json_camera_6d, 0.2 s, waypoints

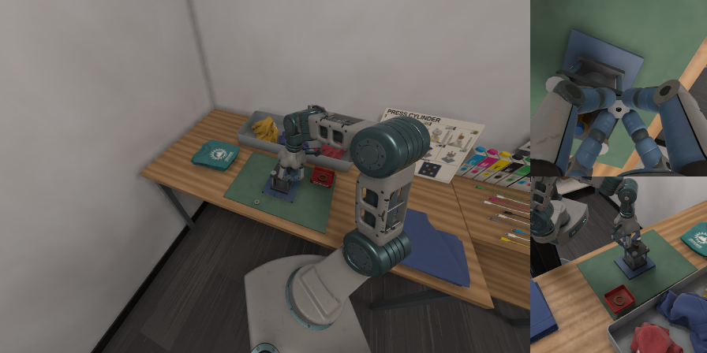R 103 -2 764, 0 65 76, -71 53 -45, 17, tips 0 -18 157, 18 0 157, 0 19 157, -19 0 157. Base. Camera 734, 0 -65 -76
{"arm": {"position": [0.103, -0.002, 0.764], "rotation": [0.701, 0.545, -0.460, -0.713, 0.535, -0.453], "gripper": 0.017, "thumb": [0.000, -0.018, 0.157], "index": [0.018, 0.000, 0.157], "middle": [0.000, 0.019, 0.157], "ring": [-0.019, 0.000, 0.157]}, "base": [0.000, 0.000, 0.000]}

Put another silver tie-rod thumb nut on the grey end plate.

{"arm": {"position": [0.103, -0.002, 0.764], "rotation": [-0.066, 0.763, -0.643, -0.998, -0.050, 0.042], "gripper": 0.003, "thumb": [0.000, -0.006, 0.152], "index": [0.001, 0.000, 0.148], "middle": [0.000, 0.000, 0.148], "ring": [-0.001, 0.001, 0.148]}, "base": [0.000, 0.000, 0.000]}
